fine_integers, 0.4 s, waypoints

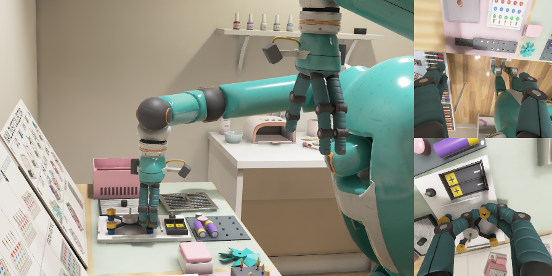R 554 -104 42, 1 -1 -100, 30 95 -1, 10, tips 0 -14 145, 12 13 146, -12 13 146. L 383 302 318, 0 0 -100, 0 -100 0, 126, tips 0 75 145, 12 -74 147, -12 -74 147. Base. Camera 746 1070 481, -25 -95 -21, -97 25 4
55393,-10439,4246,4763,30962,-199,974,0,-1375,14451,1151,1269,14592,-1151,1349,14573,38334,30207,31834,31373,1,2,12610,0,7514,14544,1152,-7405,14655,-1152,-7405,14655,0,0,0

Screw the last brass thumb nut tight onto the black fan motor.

55328,-10287,4234,17170,26177,-134,0,0,-80,13852,1151,283,14202,-1152,458,14263,38332,30197,31826,31375,1,-1,12610,0,7514,14544,1152,-7405,14655,-1151,-7405,14655,1,-13,0
